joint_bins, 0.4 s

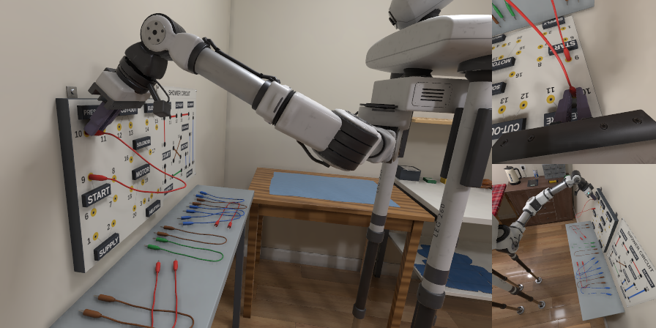R joints -60 94 64 73 -82 -75 -5, 917 235 1171, 65 -8 -75, 13 99 1, 11. Torso joints 660. Base. Camera 618 771 1247, 0 -97 -24, -100 -1 6

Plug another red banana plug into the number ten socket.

128 128 128 127 128 128 128 59 128 128 128 128
